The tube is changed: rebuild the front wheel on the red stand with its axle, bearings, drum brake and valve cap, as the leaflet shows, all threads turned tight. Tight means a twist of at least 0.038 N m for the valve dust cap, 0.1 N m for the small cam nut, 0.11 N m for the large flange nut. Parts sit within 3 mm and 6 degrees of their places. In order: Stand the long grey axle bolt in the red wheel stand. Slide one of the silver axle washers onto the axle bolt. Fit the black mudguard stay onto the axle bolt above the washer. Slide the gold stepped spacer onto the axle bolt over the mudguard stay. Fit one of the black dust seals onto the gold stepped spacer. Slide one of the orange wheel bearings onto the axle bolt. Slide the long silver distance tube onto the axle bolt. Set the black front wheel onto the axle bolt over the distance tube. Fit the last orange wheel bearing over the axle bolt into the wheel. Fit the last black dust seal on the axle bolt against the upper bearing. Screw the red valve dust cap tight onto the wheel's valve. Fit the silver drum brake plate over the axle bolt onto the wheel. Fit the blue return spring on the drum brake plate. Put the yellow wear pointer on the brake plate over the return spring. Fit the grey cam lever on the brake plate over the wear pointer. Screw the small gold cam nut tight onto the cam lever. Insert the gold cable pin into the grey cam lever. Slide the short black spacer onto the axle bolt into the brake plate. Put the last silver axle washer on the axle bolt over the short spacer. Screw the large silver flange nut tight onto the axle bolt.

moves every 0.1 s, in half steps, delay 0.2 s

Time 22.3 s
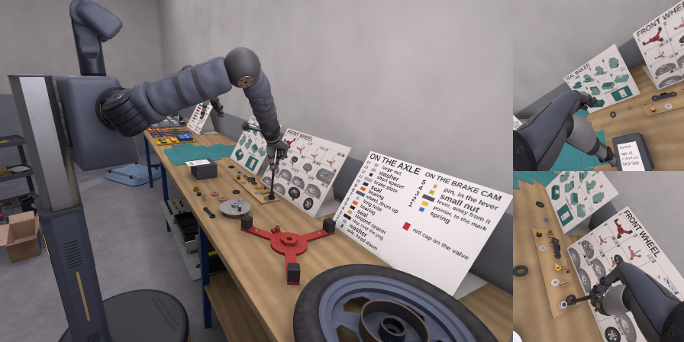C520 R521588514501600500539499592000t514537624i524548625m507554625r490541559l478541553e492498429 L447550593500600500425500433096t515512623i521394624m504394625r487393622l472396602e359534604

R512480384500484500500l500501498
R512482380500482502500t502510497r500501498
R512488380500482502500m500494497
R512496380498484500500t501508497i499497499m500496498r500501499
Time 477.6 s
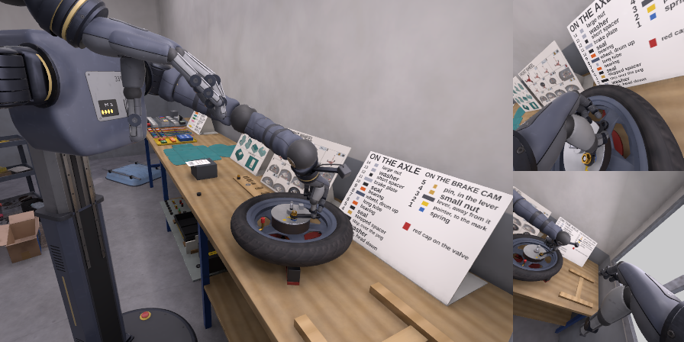C520 R474515346525597507593474527096t515489624i521603625m504605626r487605622l472603603e374502299 L547596431499600500443500418015t515475624i516432625m506457574r491460566l479461560e491536478

hold
Lt500496500i500504500
Lt500497500i500504500
Lt500497500i501504500
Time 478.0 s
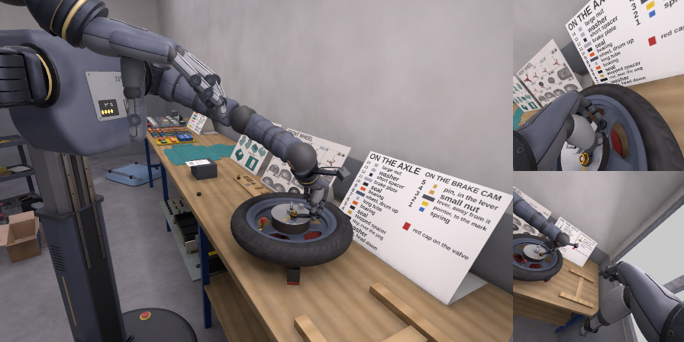C520 R474515346525597507593474527096t515489624i521603625m504605626r487605622l472603603e374502299 L547596431500600500443500418011t515471624i515434625m506457574r491460566l479461560e491536478

Lt500497500i500504500
Lt500499500
Lt500497499i500504499r499500499l500500499
Lm500500497r499500497l500500497
Lt500495499i501505499r500500497
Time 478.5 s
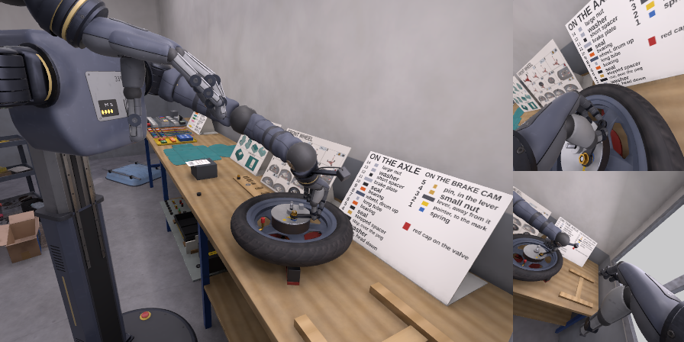C520 R474515346525597507593474527096t515489624i521603625m504605626r487605622l472603603e374502299 L547596431500600500443500418007t515469624i515438625m506457574r490460566l479461559e491536478

L502500504500496500500m500500497r500500497l501500497
L504500510500488500500t500495499m500500497r500500497
L504500514500484500500r500499498l500499498
L506502516500484500500t500494499m500500497r500499498
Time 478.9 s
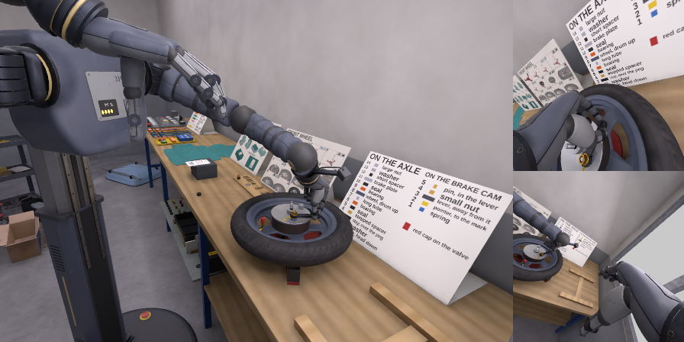C520 R474515346525597507593474527096t515489624i521603625m504605626r487605622l472603603e374502299 L547596432500600500446500416006t515469624i516439626m506457570r490460562l479461556e491536478

L504502518500482500500l500499498
L502500520500482500500i500505498m500499498r500499498e502494500
L502500518500482500500t499496499i500504499
L502500518500482500500t498495498i500505498
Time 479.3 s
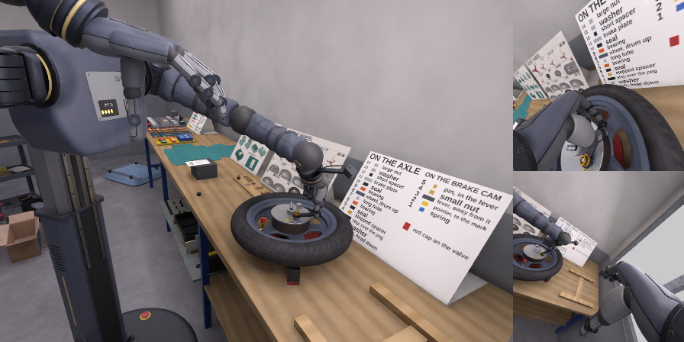C520 R474515346525597507593474527096t515489624i521603625m504605626r487605622l472603603e374502299 L548596435500600500458500409006t517469624i516439626m506456567r490459560l479459554e491536477

L500500516500484500500t498493498i501506498
L500502518500484500500t498492498i501507498m500500499r500499499l500500499
L500500514500488500500t498491498i501508498m500500498r500499498
Lt498491497m500500497l500499498
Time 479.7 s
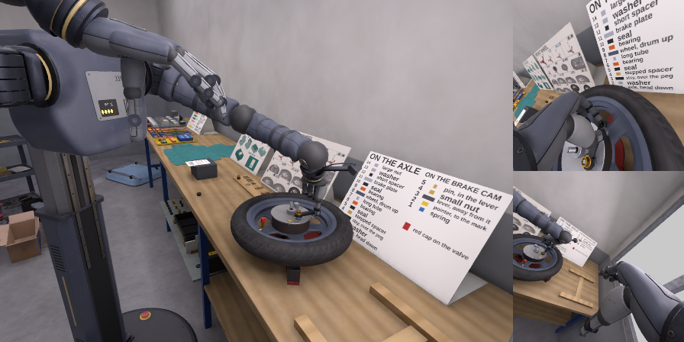C520 R474515346525597507593474527096t515489624i521603625m504605626r487605622l472603603e374502299 L549596439500600500471500404006t517468624i515439625m506455566r490458559l479459553e491536476

L498500502t499496499i501505499m500500499l500500499
Lt500501500i500500499m500500502r500501501l500500501
Lt500502500i500499500m500500502
Lt499503500i500497500r500500501
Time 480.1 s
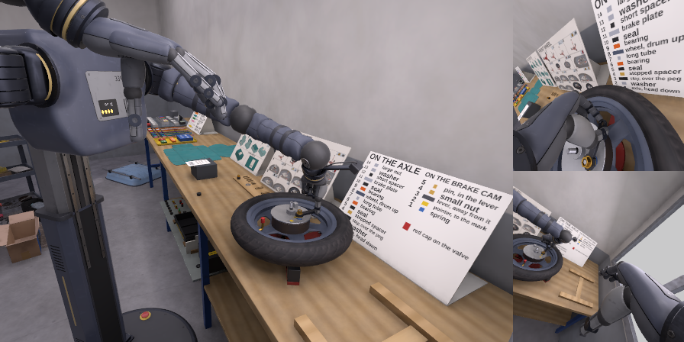C520 R474515346525597507593474527096t515489624i521603625m504605626r487605622l472603603e374502299 L549596440500600500473500404008t518469624i515438625m506455566r490459558l478459553e491536477

Lt499504500i500496500
L500500500t499504500
Lt499503500
Li499498500m500500501r500500501
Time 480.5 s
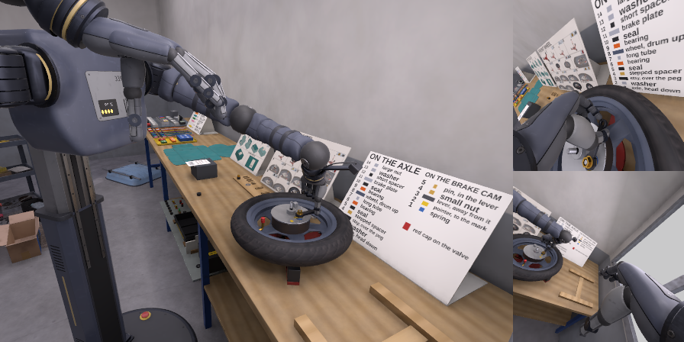C520 R474515346525597507593474527096t515489624i521603625m504605626r487605622l472603603e374502299 L549596440500600500473500404013t517473624i516434625m506455566r490458559l478459553e491536477

Lt499500500m500500502r500500502l501502503
Lt499500500i500499500m500499504r499500503
Lt499500500r499500503l500500502
Lt499500500m500500502r500500503l500500502
Lm500500502r500500502
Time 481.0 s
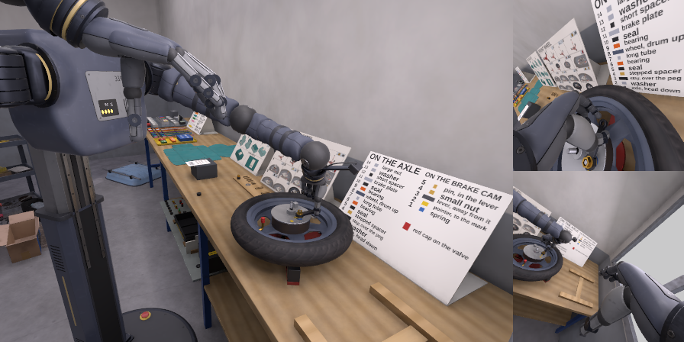C520 R474515346525597507593474527096t515489624i521603625m504605626r487605622l472603603e374502299 L549596440500600500472500404016t516474624i515432625m506455569r490458561l479461556e491536477

L500490500m500500502r500500502l501501503
L498474500m500500502l500500502
L488470494500508498500t500498500i500501500m500501503r500501502
L470476482502522498500t500494499i500505499m500501501r500501500l500500499
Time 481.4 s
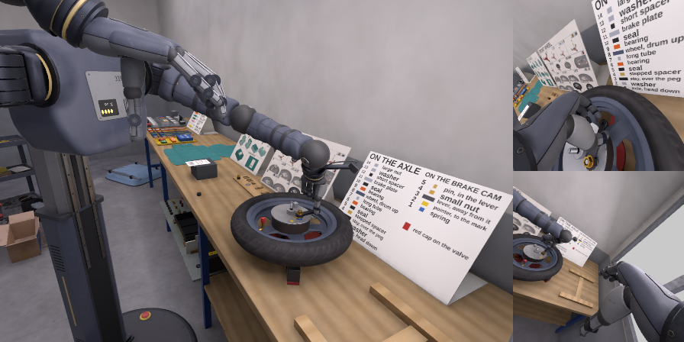C520 R474515346525597507593474527096t515489624i521603625m504605626r487605622l472603603e374502299 L549593440500600500472500404016t515474624i515432625m506455572r490459565l478461559e492535477

L454486476504532498500t500499500i500501500m500501502r500501501l501500500
L446494470504536498500t500496499i500504499m500501500r500501500l501500500
L450498474504534498500t499500500i499501500m500500501r500500501l500500501e500504520
L462500480502526500500t500498500i500502500e502498514
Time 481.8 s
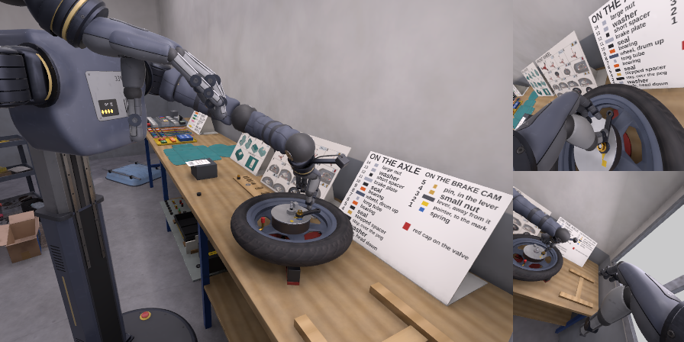C520 R474515346525597507593474527096t515489624i521603625m504605626r487605622l472603603e374502299 L540590435502600502453503412010t516471624i516435625m506457574r490460565l479461559e492536483

L478498488502516500500t500494499i501505499m500500498r500500498l500500498
Lt500500501i500501500m499500500r500500501l501500500
Lt500497499i500504499m500500499r500500499l501500499
Lt499504501i499497501m500500502r500500501l500500501
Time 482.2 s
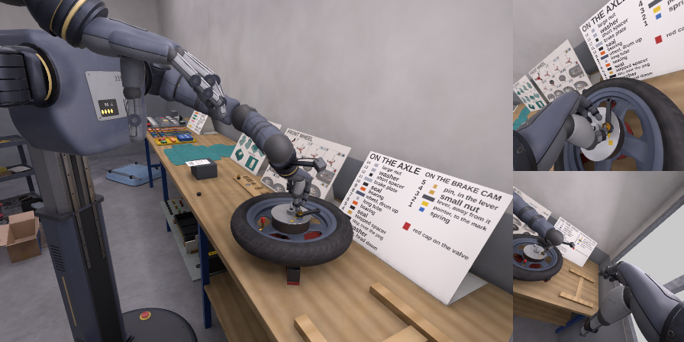C520 R474515346525597507593474527096t515489624i521603625m504605626r487605622l472603603e374502299 L535590432503600504441505419006t515468624i516438624m506457573r490460565l479461559e492536485

hold
Lt500503501m500500501
L498500498
L498504498500498502500
L500512500
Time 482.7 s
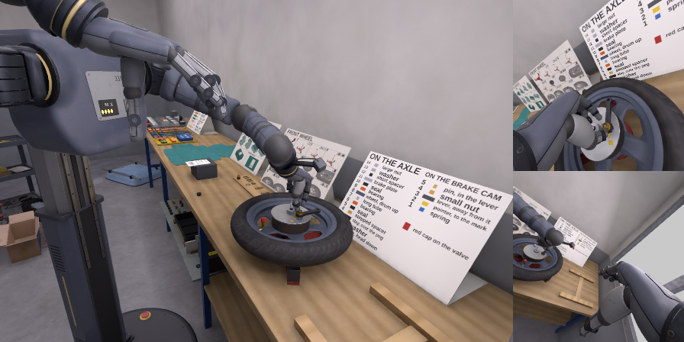C520 R474515346525597507593474527096t515489624i521603625m504605626r487605622l472603603e374502299 L535590432503600503441505419009t515471625i515436625m506457574r490460566l478461559e492536485

L500516500
L500514500
L500510500
L500508502
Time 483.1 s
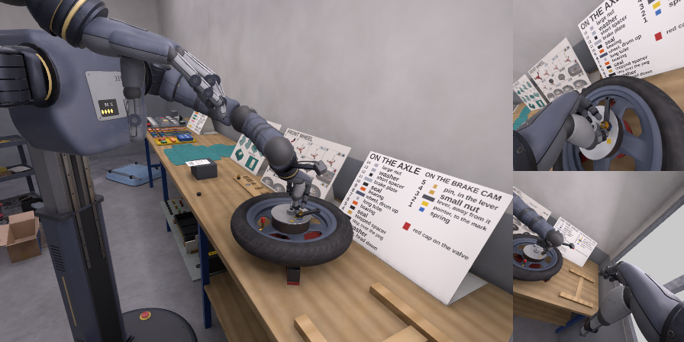C520 R474515346525597507593474527096t515489624i521603625m504605626r487605622l472603603e374502299 L534593431502600504442504419009t515471625i515436625m506457574r490460566l478461559e491537484

Lt500494500i501504500
hold
Lt500494500i500505500
Lt500499500i500505500
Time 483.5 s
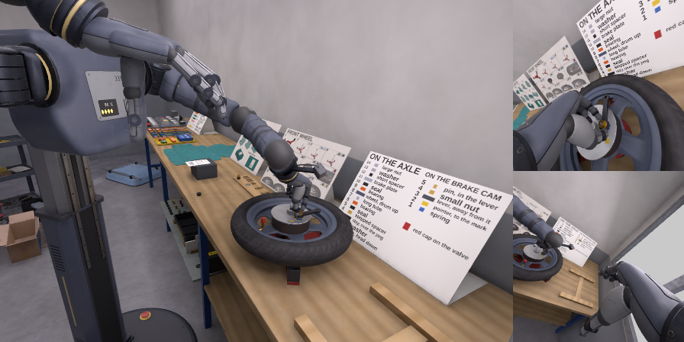C520 R474515346525597507593474527096t515489624i521603625m504605626r487605622l472603603e374502299 L535593432502600504442504419006t515468625i516437625m506457574r490460566l478461559e491538484

Li500505500
Lt500493498i501505498
Lt502480493i503515494m500500498r500500498l501500498
Lt504470487i505525488m500500497r500500497
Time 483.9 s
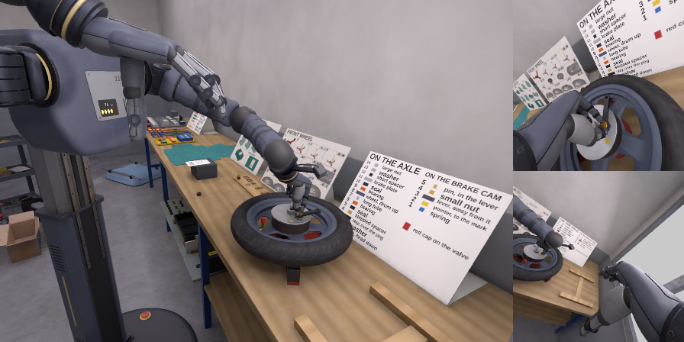C520 R474515346525597507593474527096t515489624i521603625m504605626r487605622l472603603e374502299 L535593432502600504442504419002t515466625i516441626m506457574r490460566l478461559e491538484

L500502500500508500500t504468485i505528486m500500497r500500497l501500497
L500502500500522500500t503470486m500500497r500500497
L500500500498532500500m500500497r500500497l501500497
L500500502498534500500m500500497r500500497
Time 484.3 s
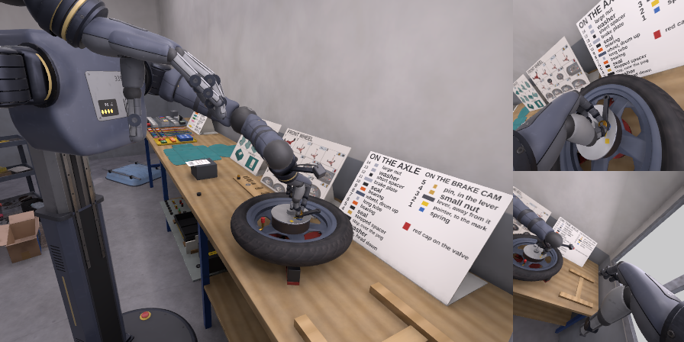C520 R474515346525597507593474527096t515489624i521603625m504605626r487605622l472603603e374502299 L534593432502600504438504421000t515463624i516442625m507456571r490460563l479461557e491538486

L500502502500534500500m500500497r500500497l500500498
L502500500500536500500m500500497r500499497l500500498
L502500500500536500500
L502500500500534500500m500500497r500499498l500499498e504484534
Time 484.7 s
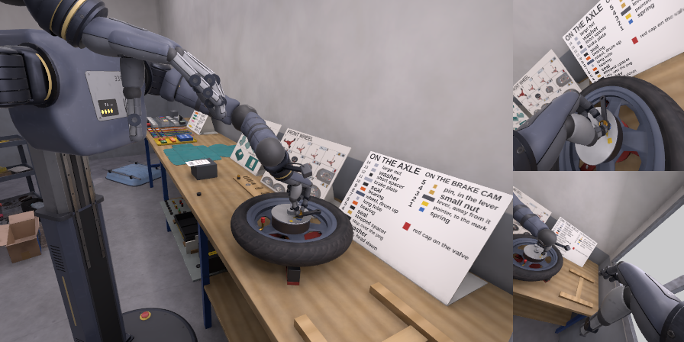C520 R474515346525597507593474527096t515489624i521603625m504605626r487605622l472603603e374502299 L534594432503600503420504440000t518463624i516442625m507456567r490460559l479461554e492537494

L502500500500526500500
hold
L502500500498504500500t497471486m500499498r499499499l500499499
hold
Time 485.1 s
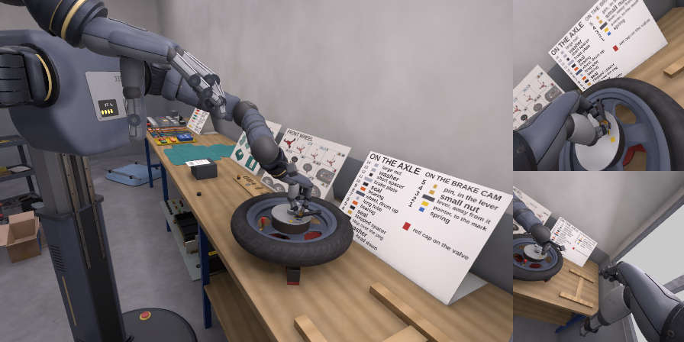C520 R474515346525597507593474527096t515489624i521603625m504605626r487605622l472603603e374502299 L534594432504600502409504458000t520463624i516442625m507456564r490459557l479460552e492534498

hold
Lt496471486i506529485r500498499l500499500
hold
L504500500500494500500t495471486
L504500500500482500500
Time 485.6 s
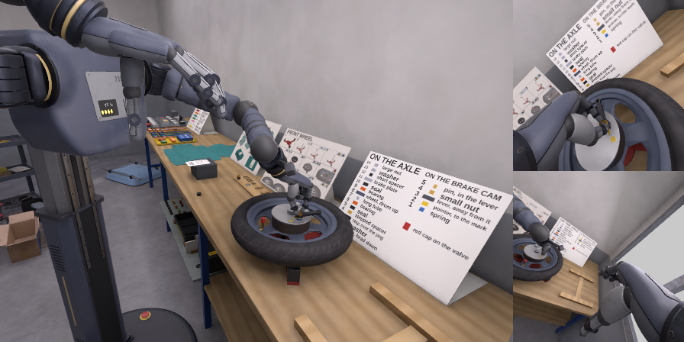C520 R474515346525597507593474527096t515489624i521603625m504605626r487605622l472603603e374502299 L534594432504600501409504459000t520463624i516442625m507455563r490457556l478459551e492534499

L502500498500474500500
L502500498500474500500
L502500500500474500500t496471487
L502500500500472500500
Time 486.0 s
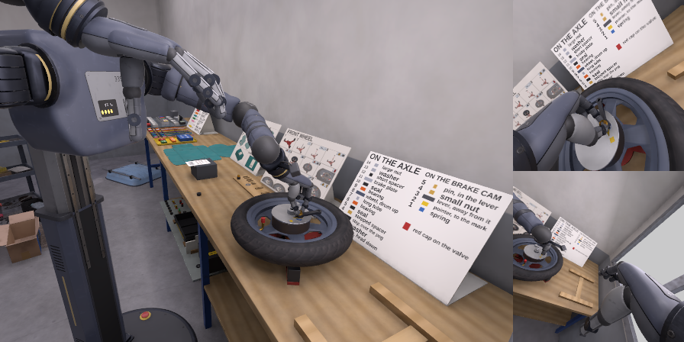C520 R474515346525597507593474527096t515489624i521603625m504605626r487605622l472603603e374502299 L534594432503600502415504447000t518463624i516442625m507455563r490457556l478458551e492536495

L502502500500478500500t498485495i503516494
Lt502500500i500499500
Lt503501500i500498500
Lt502502499i500497500
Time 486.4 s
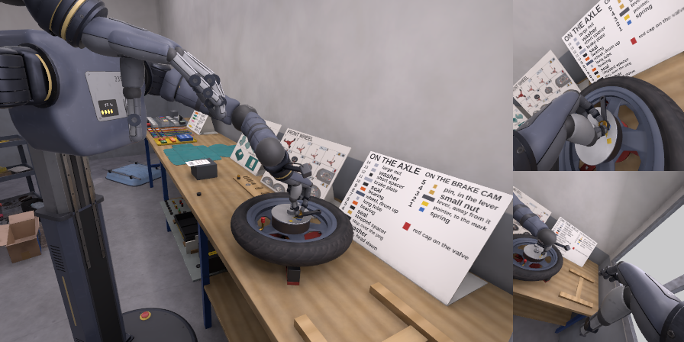C520 R474515346525597507593474527096t515489624i521603625m504605626r487605622l472603603e374502299 L534594431503600502425504434001t516464624i516442625m507455563r490457556l478458551e492537491

Lt500503499i499497500
L500500500t499505500i499495500m500500502r500501502l500501501
Lt498504500i499494500m500503504r500504504l501503503
Li499495500m500501507r500501505l500501504
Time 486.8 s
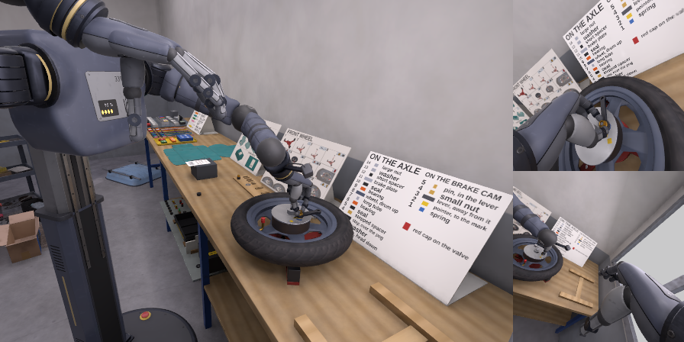C520 R474515346525597507593474527096t515489624i521603625m504605626r487605622l472603603e374502299 L534594432503600502425504434005t518468624i516439625m507455563r490457556l478458551e492537491

Lt498501500i499496500m500500504r500501503l501501503
Li500498501m500500503r500499504l500499504
Lm499500502r500500504
Ll500500503
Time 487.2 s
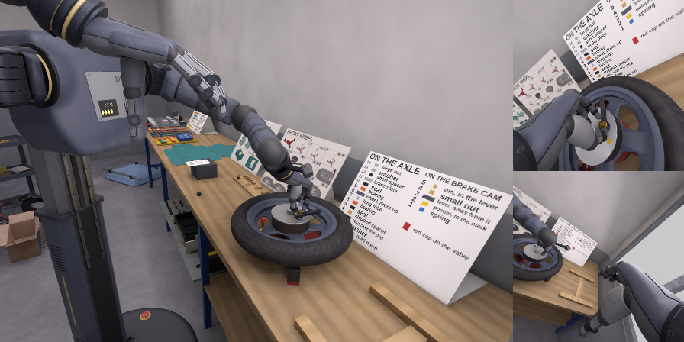C520 R474515346525597507593474527096t515489624i521603625m504605626r487605622l472603603e374502299 L534594432503600502425504434011t515471624i515432625m507457569r490459561l478460556e492537491

Li500501500m500500502r500500502
L500490502m500500502
L498472504i500502500m500500502r500501501
L488464522500504500500t500503500i500500499m500500502r500501501l501500501e506480532
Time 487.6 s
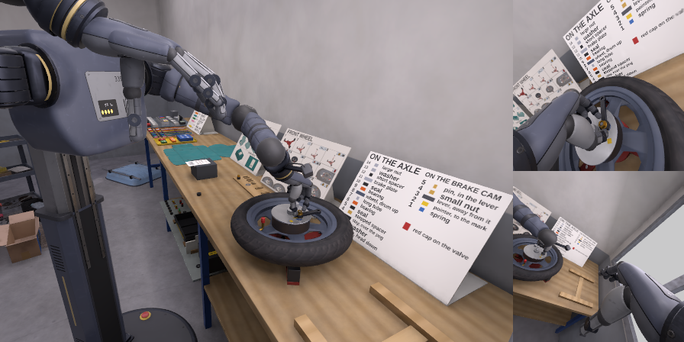C520 R474515346525597507593474527096t515489624i521603625m504605626r487605622l472603603e374502299 L534593432503600503425504434011t515471624i515433626m506457571r490459565l478460559e492537491

L476472554500514500500m500500502
L466484586500526502500t500502500i500499500m500499502l501501501
L460496608500534502500
L458500618500538502500
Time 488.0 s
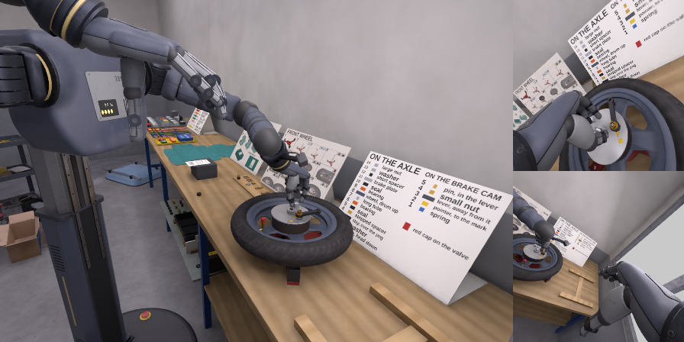C520 R474515346525597507593474527096t515489624i521603625m504605626r487605622l472603603e374502299 L531587439503600502420504440013t515474624i515433625m506457573r490460566l479460559e491533506

L458502620500538502500e442458650
L456502618500540502500
L456500616498540502500
L458500618500538502500
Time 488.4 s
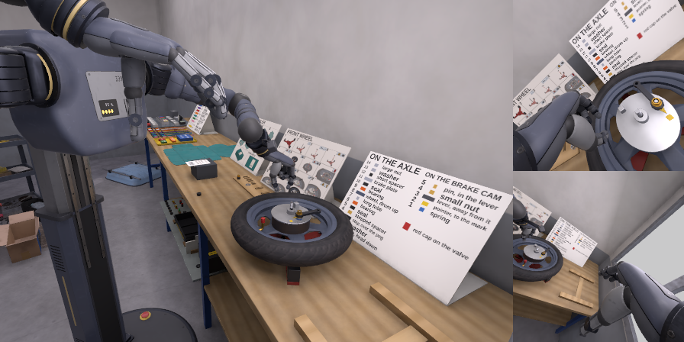C520 R474515346525597507593474528096t515489624i521603625m504605626r487605622l472603603e374502299 L522587465503600501406503465014t515474624i515432626m506457574r490460566l479461560e479525538

L458502620500538502500
L458506620500538502500
L458512618500538500500
L458516616498536500500
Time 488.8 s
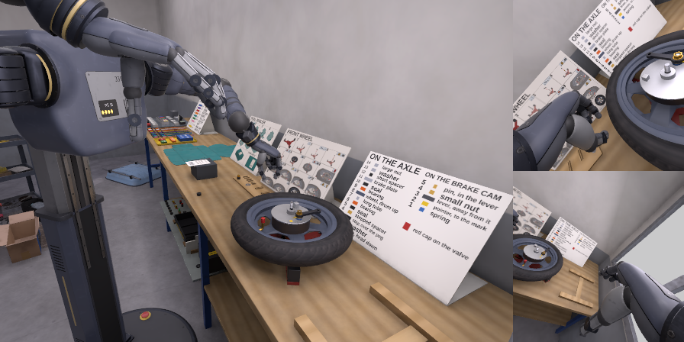C520 R474515346525597507593474527096t515489624i521603625m504605626r487605622l472603603e374502299 L512588491502600501400502494014t515474624i515432626m506457574r490460566l479461560e453510562

L458522616498536502500
L460526616500536502500
L462532614500534502500
L462536612498532500500
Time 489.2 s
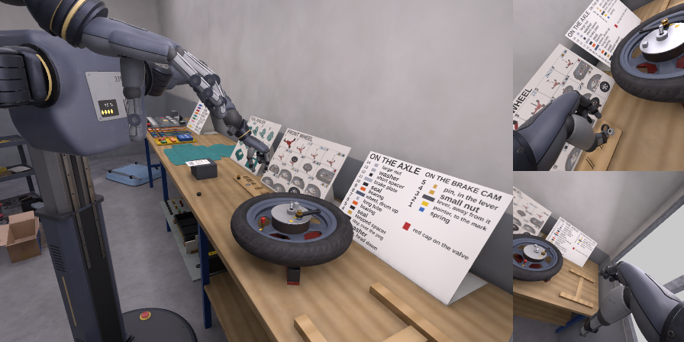C520 R474515346525597507593474527096t515489624i521603625m504605626r487605622l472603603e374502299 L502592520501600501403501526014t515474624i515432626m506457574r490460566l479461560e432494569

L460540610498532500500
L460542610500532502500
L460542610500532502500
L460542608500532502500
